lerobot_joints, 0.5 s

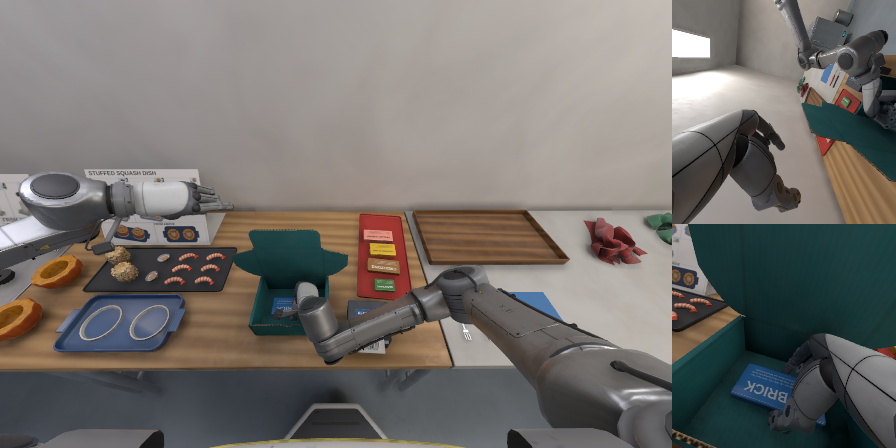R joints 48 18 -100 104 -3 -73 130, 451 138 920, 1 41 -91, 100 -4 -1, 38, tips 13 14 134, 17 87 135, 7 48 68, -11 47 60. L joints 12 88 -24 116 -35 29 67, 537 294 1260, 64 -26 -72, 5 95 -31, 41, tips 12 -12 134, 16 -90 136, 6 -47 80, -11 -44 72. Torso joints 925. Base. Head 0 46. Camera 136 3 1625, 70 0 -72, 0 -100 0
{"right_j1.pos": 47.9, "right_j2.pos": 17.9, "right_j3.pos": -99.5, "right_j4.pos": 104.1, "right_j5.pos": -2.6, "right_j6.pos": -73.0, "right_j7.pos": 130.2, "right_grip.pos": 36, "right_thumb_x.pos": 12.5, "right_thumb_y.pos": 13.6, "right_thumb_z.pos": 133.9, "right_index_x.pos": 16.5, "right_index_y.pos": 87.0, "right_index_z.pos": 135.4, "right_middle_x.pos": 6.8, "right_middle_y.pos": 48.4, "right_middle_z.pos": 67.8, "right_ring_x.pos": -10.9, "right_ring_y.pos": 46.8, "right_ring_z.pos": 60.4, "left_j1.pos": 11.6, "left_j2.pos": 88.2, "left_j3.pos": -24.2, "left_j4.pos": 115.7, "left_j5.pos": -34.8, "left_j6.pos": 29.0, "left_j7.pos": 66.6, "left_grip.pos": 39, "left_thumb_x.pos": 12.3, "left_thumb_y.pos": -11.8, "left_thumb_z.pos": 133.7, "left_index_x.pos": 16.4, "left_index_y.pos": -90.1, "left_index_z.pos": 135.5, "left_middle_x.pos": 6.4, "left_middle_y.pos": -47.3, "left_middle_z.pos": 80.0, "left_ring_x.pos": -10.6, "left_ring_y.pos": -43.6, "left_ring_z.pos": 71.7, "t1.pos": 924.7, "forward.pos": 0.0, "left.pos": 0.0, "turn_left.pos": 0.0, "pan.pos": -0.1, "tilt.pos": 45.8}

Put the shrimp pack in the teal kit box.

{"right_j1.pos": 47.9, "right_j2.pos": 17.9, "right_j3.pos": -99.5, "right_j4.pos": 104.1, "right_j5.pos": -2.6, "right_j6.pos": -73.0, "right_j7.pos": 130.2, "right_grip.pos": 40, "right_thumb_x.pos": 12.4, "right_thumb_y.pos": 10.6, "right_thumb_z.pos": 133.9, "right_index_x.pos": 16.5, "right_index_y.pos": 91.0, "right_index_z.pos": 135.4, "right_middle_x.pos": 6.8, "right_middle_y.pos": 47.0, "right_middle_z.pos": 79.2, "right_ring_x.pos": -10.8, "right_ring_y.pos": 44.1, "right_ring_z.pos": 69.2, "left_j1.pos": 11.6, "left_j2.pos": 88.2, "left_j3.pos": -24.1, "left_j4.pos": 115.7, "left_j5.pos": -34.8, "left_j6.pos": 29.0, "left_j7.pos": 66.6, "left_grip.pos": 40, "left_thumb_x.pos": 12.3, "left_thumb_y.pos": -10.9, "left_thumb_z.pos": 133.6, "left_index_x.pos": 16.5, "left_index_y.pos": -90.1, "left_index_z.pos": 135.5, "left_middle_x.pos": 6.4, "left_middle_y.pos": -47.3, "left_middle_z.pos": 79.9, "left_ring_x.pos": -10.6, "left_ring_y.pos": -43.6, "left_ring_z.pos": 71.8, "t1.pos": 924.7, "forward.pos": 0.0, "left.pos": 0.0, "turn_left.pos": 0.0, "pan.pos": -0.2, "tilt.pos": 45.7}
